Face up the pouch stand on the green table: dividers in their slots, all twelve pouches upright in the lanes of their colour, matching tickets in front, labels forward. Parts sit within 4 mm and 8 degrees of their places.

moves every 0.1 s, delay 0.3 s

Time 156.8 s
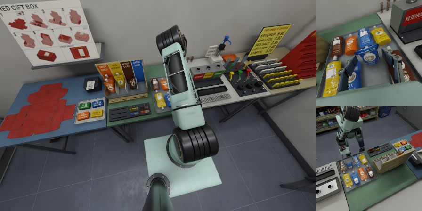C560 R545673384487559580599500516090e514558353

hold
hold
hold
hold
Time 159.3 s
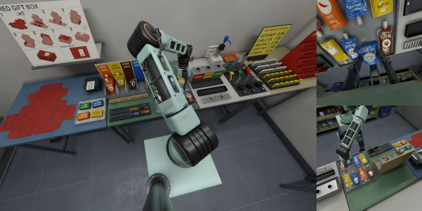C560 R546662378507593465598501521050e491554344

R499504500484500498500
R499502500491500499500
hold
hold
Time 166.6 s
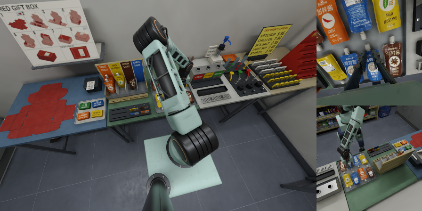C560 R544678385499600499597501523021e496549344

R500485498493500499500
R501485498491500498536
R501486498490500498500
R501486497491500498518
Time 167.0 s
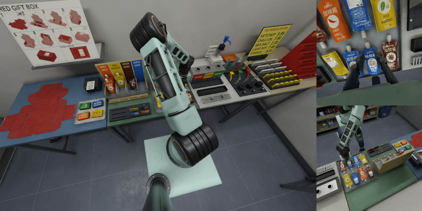C560 R545671384500600495597501523042e494545342

R502490498493500498500
R501494498495500499500
R500497499
R500499500
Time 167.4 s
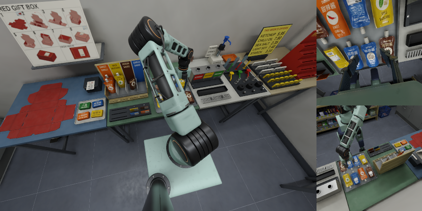C560 R545665383503598482597501523080e492548342

hold
hold
R489497502500503499497
R475493505501508499493
R457488508503513499500e476497484
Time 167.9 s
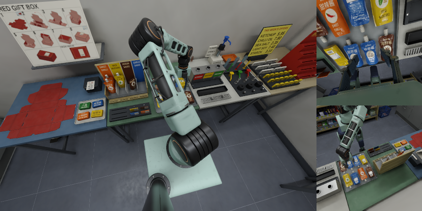C560 R545664383504598479597501523080e492549342

R444485510504518499495
R438484511504520499500
R435483512504520499495
R436483511504520499500
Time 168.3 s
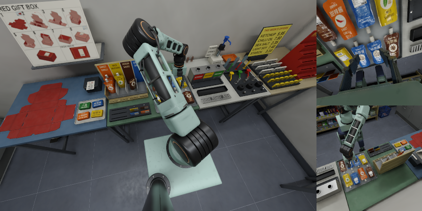C560 R534661385503598481599500511073e486548338

R437484511504520499495
R437483512504521499500
R436484512504521500495
R436483511504520500500e480509483
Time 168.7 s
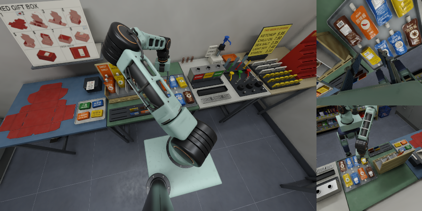C560 R507653390500599486598497481062e473546327

R436483511503520499495
R437484511504521499500
R441485511504520499500
R456488508503514500500
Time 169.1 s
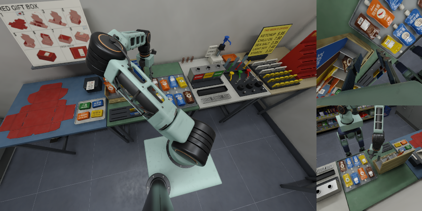C560 R479646396499600493587497451052e464549318

R473494505502509501500
R487497503501505501500
R494498501
R499499501500501500500
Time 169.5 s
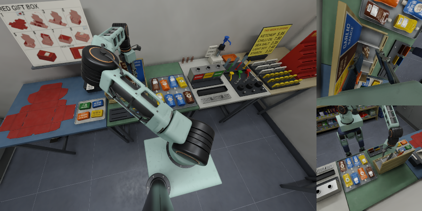C560 R454639400501600498571498429047e459554315

hold
hold
hold
R500505500
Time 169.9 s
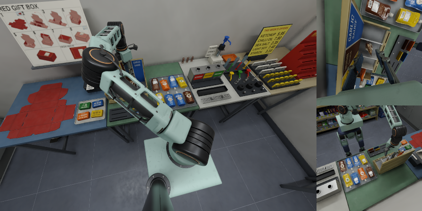C560 R450638401501600498567498426047e459555315

R499510500
R499518500500501500500
R500523501
R500526501500501500500
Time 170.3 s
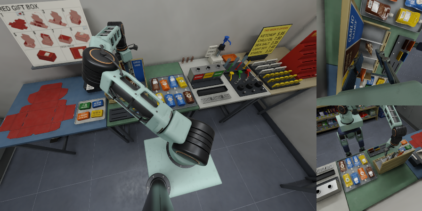C560 R450639401500600499567499426047e459555316

R500526500
R500522500
R500517500
R500510500
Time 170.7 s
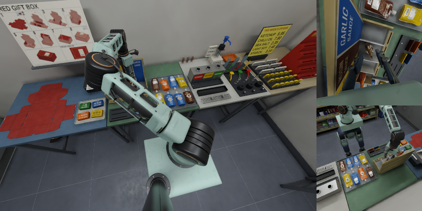C560 R450649401501600498566498425047e458560317

R501507499500500500462
hold
hold
hold
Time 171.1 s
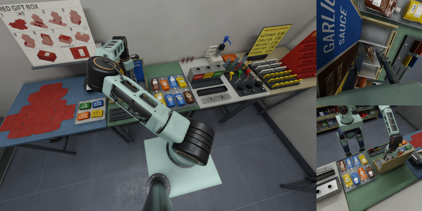C560 R450655402500600500566499425047e457563317

hold
hold
hold
R500504497
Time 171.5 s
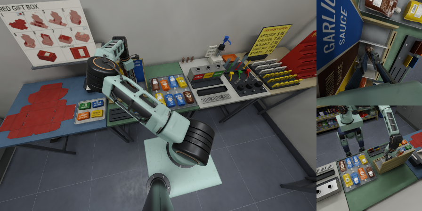C560 R450655402501600500566500425010e456563317

R499499496
R497489495499502501500
R496476494500504501500
R496465493500505500500
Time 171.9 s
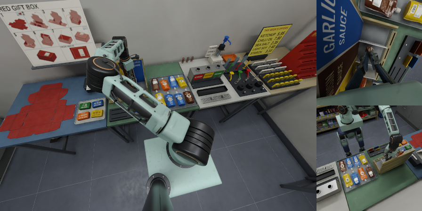C560 R450655402501600500566499425010e456563317

R497464491499507499500
R498471484499510500500
R499480474500513500500
R499491464500516500500
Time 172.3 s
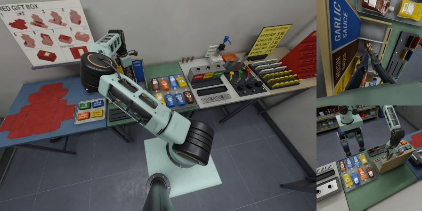C560 R448644399500600499561499421009e456558314

R497502457499518500500e486493460
R493510458499516499500
R488514461500513499500
R485517465499510499500
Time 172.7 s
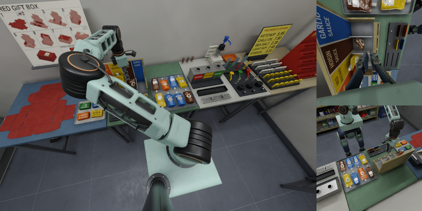C560 R448637386499600499542500409009e454550302

R486517471499507499500
R489516479499505500500
R492513487500503500500
R495509493
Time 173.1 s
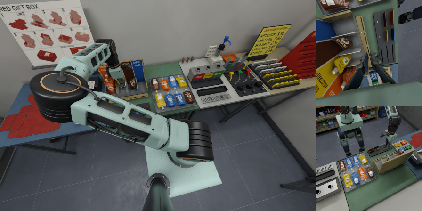C560 R443643369500600499525499403009e449550286

R496506496
hold
hold
hold
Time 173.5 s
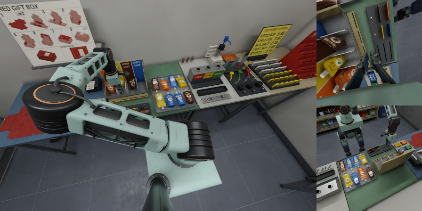C560 R439648364501600499521499402009e447552280

R503498511500496500506
R507495524500491500518
R512492541500485500500
R515489553500480500526
R517488561500478501500
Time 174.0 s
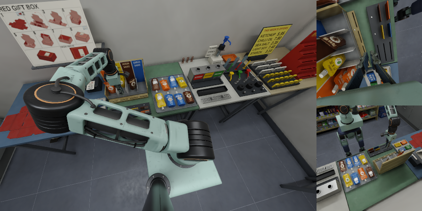C560 R440648365501600499523499403009e447552282

R516489558500479501508
R512490544500484500500
R507494526501489500500
R503497514501494501500
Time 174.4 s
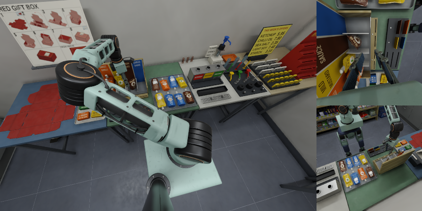C560 R445644387501600499549498413041e452554302

R501499506501498501500
R501500502
hold
hold
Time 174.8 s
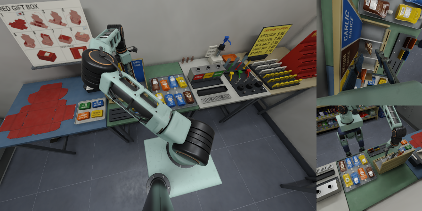C560 R449641401500600498564498423045e458556315

hold
R500505500
R500511500
R499520500
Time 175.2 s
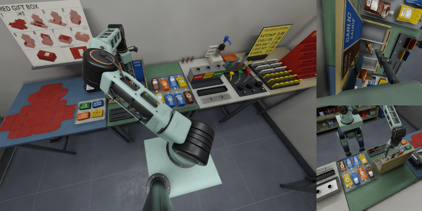C560 R449641401500600499564499423045e458556315

R499526500
R500528500e495517502
R501527500
R500525500
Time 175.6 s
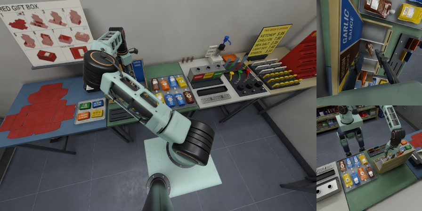C560 R449646401500600499564499423045e458558316

R500519500
R499512500
R500506500
hold
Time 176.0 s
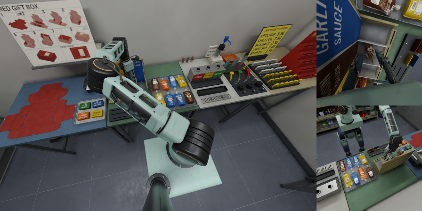C560 R450658401500600499564499423045e456565317

hold
R500500500
R500500500500500500467
hold
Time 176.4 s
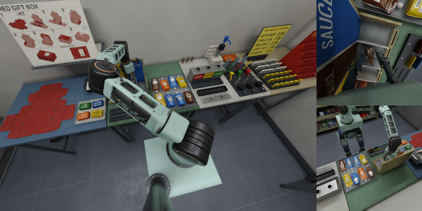C560 R449661401500600499564499423045e456566317

hold
hold
hold
hold
R500499500
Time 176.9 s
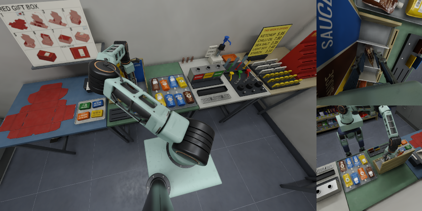C560 R449661401500600499564499423027e456566317

R499497500
R498494499
R498492499
R499493499
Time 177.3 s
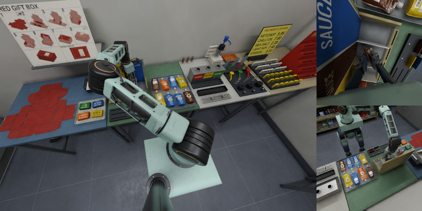C560 R449661401500600499564499423014e456566317

R499493499
hold
R499498500
hold
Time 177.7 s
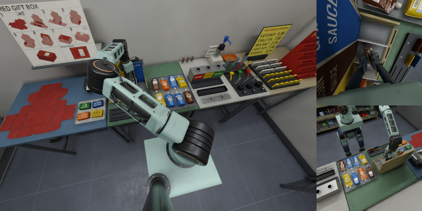C560 R449658401500600499564499423014e456565317

hold
hold
R500494499
R499487498500502500500
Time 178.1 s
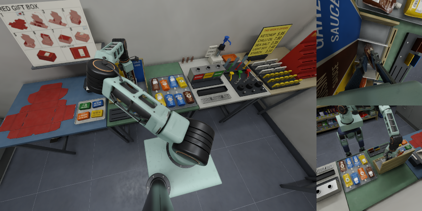C560 R448658401500600499564499423014e456565316

R499478496500504500500
R499472494500505500500
R500470492500506500500
R500473487499508499500
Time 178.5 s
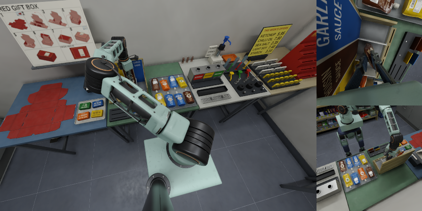C560 R448654400500600499563499422014e456563316

R500483478500511499500
R500493468500514500500
R498500462500515500500
R496505462499514500500
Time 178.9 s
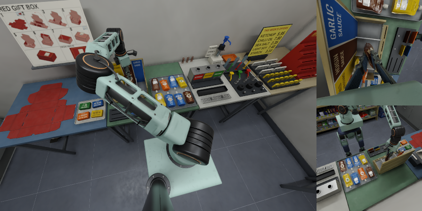C560 R448642395500600499553499415014e455556311

R491510462499512499500
R487513464499511499500
R485516469500509499500
R487516476500506500500e492509478
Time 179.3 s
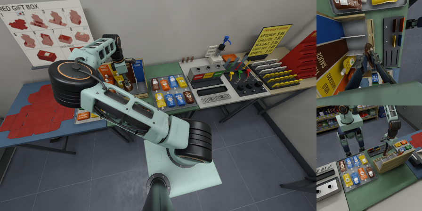C560 R447643379500600499534499406014e451551296

R490514482499504500500
R493511488
R496508493
R498505497
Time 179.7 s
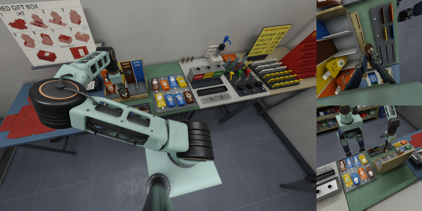C560 R441650366500600499522499403014e447553283

hold
hold
hold
hold
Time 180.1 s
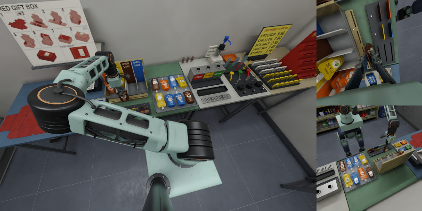C560 R439653364501600499521499402014e446554281

hold
R500499500500501500500
hold
hold
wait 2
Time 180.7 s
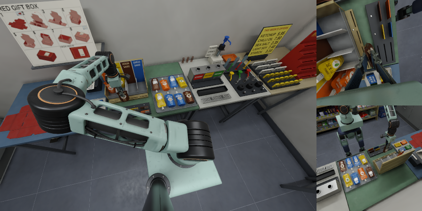C560 R439653364500600499521499402014e446555281

hold
hold
hold
hold
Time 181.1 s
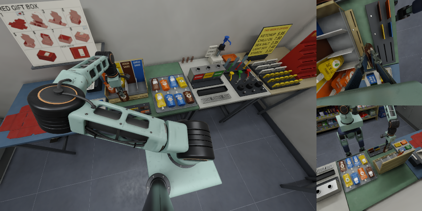C560 R439653364500600499521499402014e446555281

hold
hold
hold
hold
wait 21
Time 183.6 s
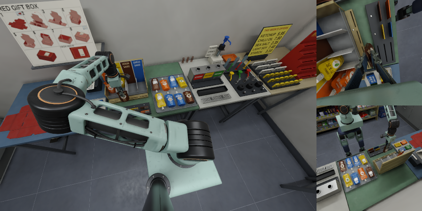C560 R439653364500600499521499402014e446555281

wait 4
R500509499
R499518499
R499525500
R500526501
R500521500
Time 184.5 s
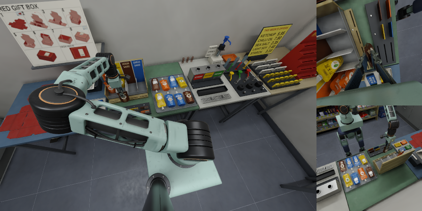C560 R439656363501600499521499402014e446555281

R500514500
R500509499
R500505500501500500526
hold
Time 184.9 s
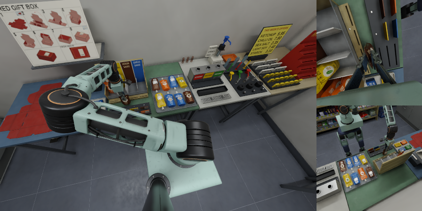C560 R439666363501600499521499402014e444561283

R500500500
hold
hold
hold
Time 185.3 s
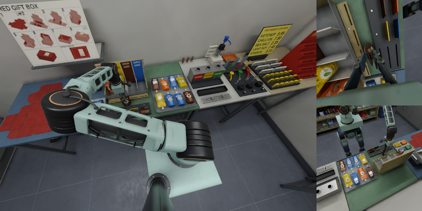C560 R439668363501600500521499402030e444562283

R500499500
R500492500
R500484500
R500475500
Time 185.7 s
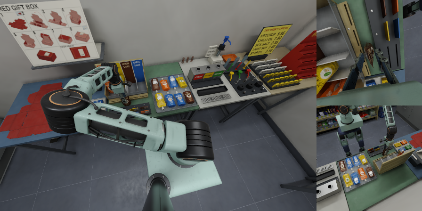C560 R439668364501600499521499402040e444562283

R500472500
R500475500e503489496
R500482500e502493497
R499490500e501496499
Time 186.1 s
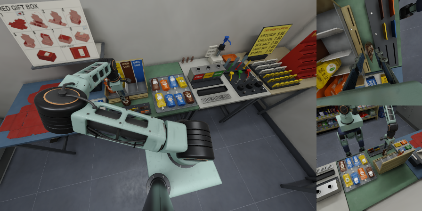C560 R439659363501600500521500402040e445558282

R500495500e501498500
hold
hold
hold
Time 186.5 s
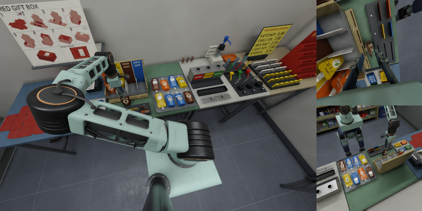C560 R439653364501600500521499402040e446554281

R510501502499495501500
R523503504498490501507
R540504508498484501500
R554505511498478502512e510488525
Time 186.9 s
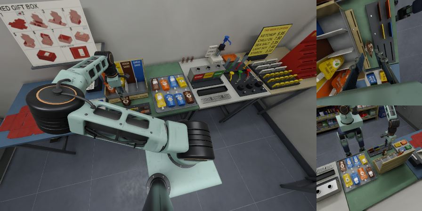C560 R439652364500600499522499402040e446554281

R561506512497474502500
R562507512497473502505
R564507512497473502500
R562506512497474502505
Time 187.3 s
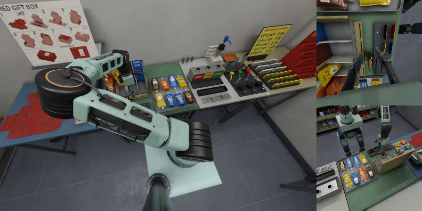C560 R459654367498600496548497412052e449550288

R562506512497473501500e521500540
R562507512497473501505e523503539
R564507512497473501500e527503540
R563506512497473502506e530503539
